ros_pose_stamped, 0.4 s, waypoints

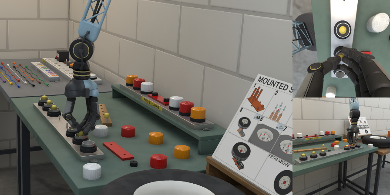R 422 -141 929, 0 0 -100, 97 -26 0, 1, tips 0 -13 176, 30 9 178, 0 12 178, -30 8 178. Camera -478 -1518 1448, 64 73 -24, 76 -65 5
pose: {position: {x: 0.4220, y: -0.1411, z: 0.9293}, orientation: {x: 0.793, y: 0.609, z: -0.001, w: 0.001}}
gripper: {position: 0.0015}
thumb: {thumb_x: 0.0000, thumb_y: -0.0129, thumb_z: 0.1761}
index: {index_x: 0.0303, index_y: 0.0087, index_z: 0.1781}
middle: {middle_x: 0.0000, middle_y: 0.0119, middle_z: 0.1783}
ring: {ring_x: -0.0303, ring_y: 0.0081, ring_z: 0.1784}

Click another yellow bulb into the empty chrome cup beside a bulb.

pose: {position: {x: 0.4222, y: -0.1413, z: 0.9145}, orientation: {x: 0.793, y: 0.609, z: -0.001, w: 0.000}}
gripper: {position: 0.0000}
thumb: {thumb_x: 0.0000, thumb_y: -0.0091, thumb_z: 0.1740}
index: {index_x: 0.0303, index_y: 0.0089, index_z: 0.1775}
middle: {middle_x: 0.0000, middle_y: 0.0088, middle_z: 0.1772}
ring: {ring_x: -0.0303, ring_y: 0.0081, ring_z: 0.1778}
